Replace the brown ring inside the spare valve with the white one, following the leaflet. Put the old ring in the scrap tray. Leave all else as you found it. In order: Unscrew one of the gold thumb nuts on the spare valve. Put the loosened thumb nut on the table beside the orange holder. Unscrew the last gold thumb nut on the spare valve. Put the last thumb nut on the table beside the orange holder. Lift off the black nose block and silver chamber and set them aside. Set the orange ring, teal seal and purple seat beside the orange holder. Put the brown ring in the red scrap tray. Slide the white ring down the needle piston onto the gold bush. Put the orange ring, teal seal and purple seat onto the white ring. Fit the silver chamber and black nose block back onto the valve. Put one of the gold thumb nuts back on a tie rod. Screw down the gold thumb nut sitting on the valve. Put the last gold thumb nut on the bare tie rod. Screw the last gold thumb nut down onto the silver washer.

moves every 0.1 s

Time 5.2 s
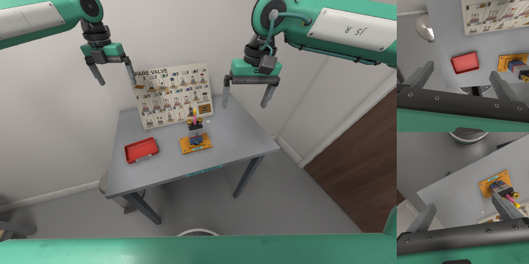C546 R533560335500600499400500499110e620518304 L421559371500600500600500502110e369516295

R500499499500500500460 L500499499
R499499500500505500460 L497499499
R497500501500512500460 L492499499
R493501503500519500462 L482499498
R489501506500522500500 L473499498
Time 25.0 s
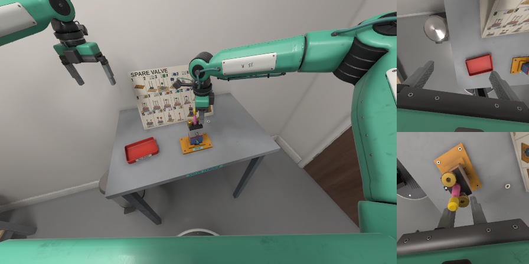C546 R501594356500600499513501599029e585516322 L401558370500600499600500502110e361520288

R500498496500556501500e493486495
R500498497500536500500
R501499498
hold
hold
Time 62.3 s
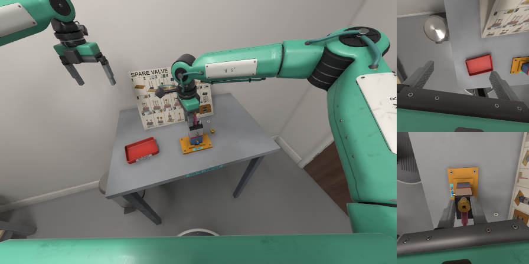C546 R487594352500600499469501595029e576522326 L401558370500600499600500502110e361520288

R500499502500560501500
R502498502500560501500
R503499501500556500500e494487495
R502499500500536500500
hold
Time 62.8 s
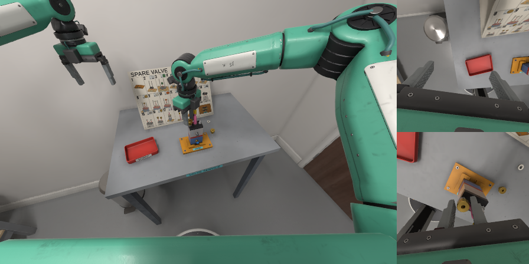C546 R487594354500600499561501579029e573515324 L401558370500600499600500502110e361520288

R501499499
hold
R501499499500498500487
R501499499500492500500
R500499498500482500500
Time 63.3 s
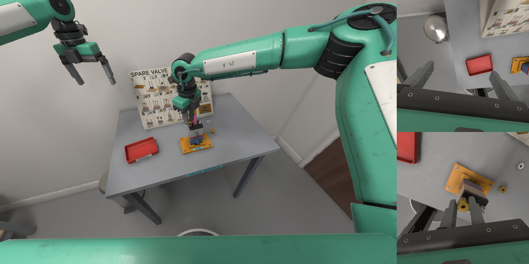C546 R487593354500600499558501581024e574515324 L401558370500600499600500502110e361520288

R500499497500464500500
R500499496500448500500
R500499496500441500504e504515506
R501499496500440500500e504514505
R502499496500440500500e505516505
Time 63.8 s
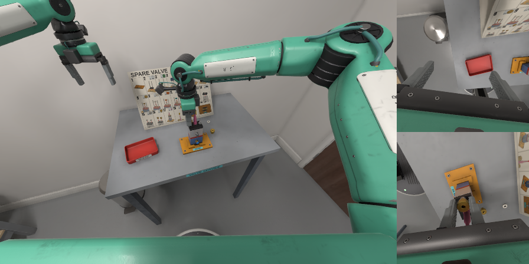C546 R487594353500600499472501596024e576522326 L401558370500600499600500502110e361520288

R502499496500440501500e506515504
R503499497500440500500
R503500497500444500500
R503500498500465500500
R502500498500487500500
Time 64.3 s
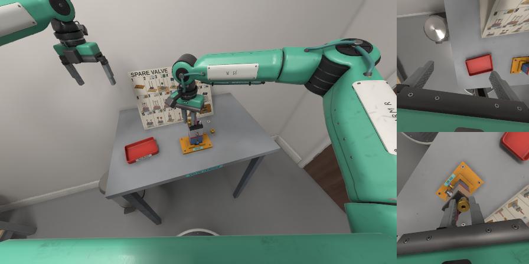C546 R488593352500600500405500532024e578528328 L401558370500600499600500502110e361520288

hold
hold
R501500499499508500510
R500500499499519500505
R499499500500537500500e495491498
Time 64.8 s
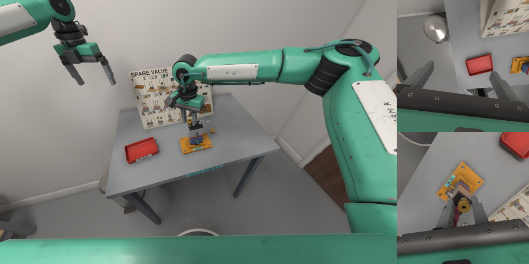C546 R488594352500600499409500542029e578528328 L401558370500600499600500502110e361520288

R499498501500552500500
R499498501500559500500
R499499501500560501500
R501499502500560500500e494487496
R501499502500560500500
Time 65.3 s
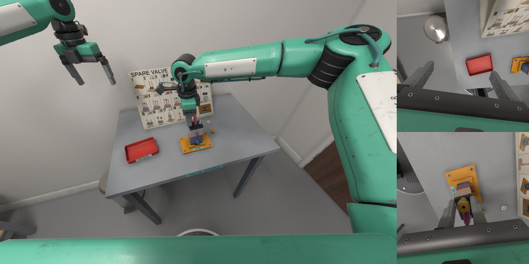C546 R487594353500600499490501600029e575521326 L401558370500600499600500502110e361520288

R501498501501560500500
R502499501501556500500e495486495
R503499500500535500500
R502499500500513501500
hold
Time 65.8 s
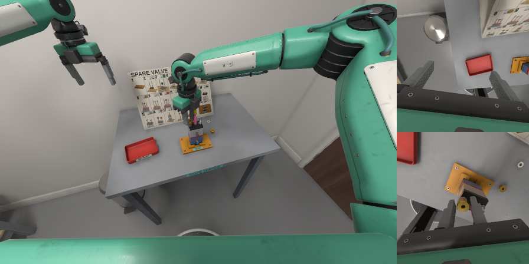C546 R488594354500600499562501578029e574515324 L401558370500600499600500502110e361520288

R501499499500500500500
hold
R500499498500498500488
R500499498500491500500
R501499498500481500500
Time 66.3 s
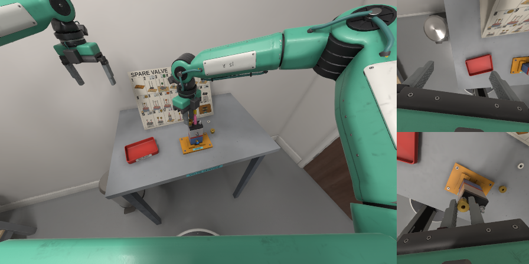C546 R487594354500600499558501582023e574516324 L401558370500600499600500502110e361520288

R500499497500464500500
R500499497500449500500
R501499496500442500500e503514505
R501499496500440500500e504513504
R502499496500440500500e504515505
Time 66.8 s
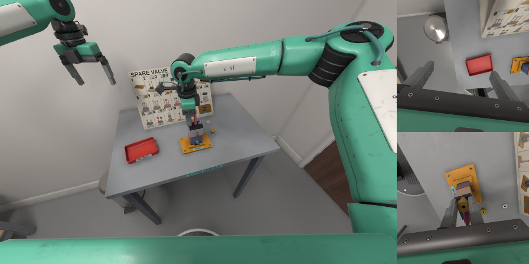C546 R487593353500600499472501596022e576522326 L401558370500600499600500502110e361520288

R503499496500440500500e505516505
R503500497500440500500e504515504
R503500497500444500500
R503500498499464500500
hold
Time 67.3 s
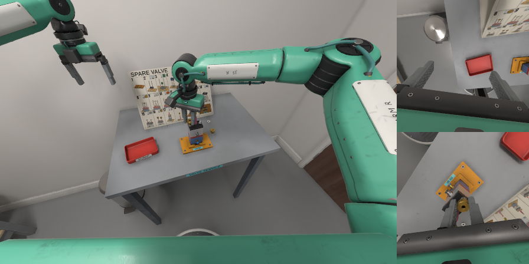C546 R488593352500600499405500531022e578528328 L401558370500600499600500502110e361520288

R501500499500498500500
hold
hold
R501500499500509500510
R500500499500520500507
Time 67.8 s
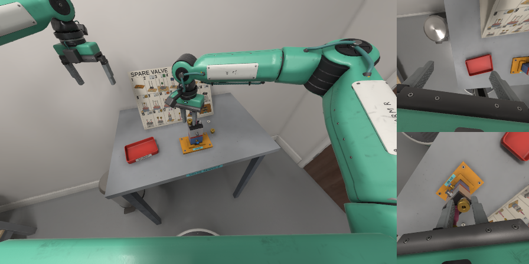C546 R488593352500600499407501538032e578528328 L401558370500600499600500502110e361520288

R499499500500536500500
R499498500500551501500e495487497
R499498501500559501500
R500498501500560500500
R500499501500560500500
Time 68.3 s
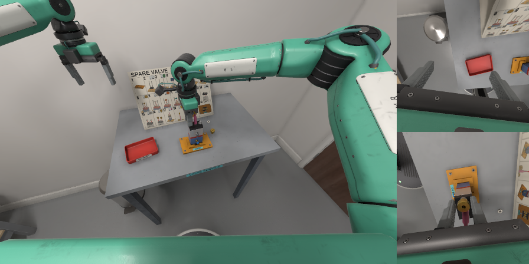C546 R487593353500600499479501598029e576522326 L401558370500600499600500502110e361520288

R501499502501560500500
R502499502500560500500e493485495
R502499501500556500500
R502499500500536500500
hold
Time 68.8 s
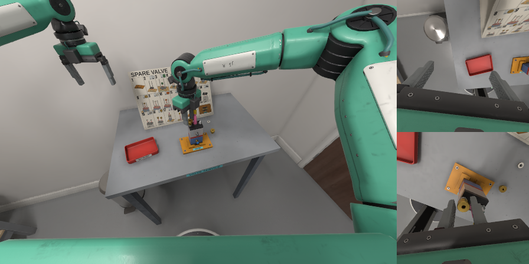C546 R488594354500600499562501579029e574515324 L401558370500600499600500502110e361520288

hold
R501499499
R501499499501499500487
R500499498501492500500
R500499498500481500500
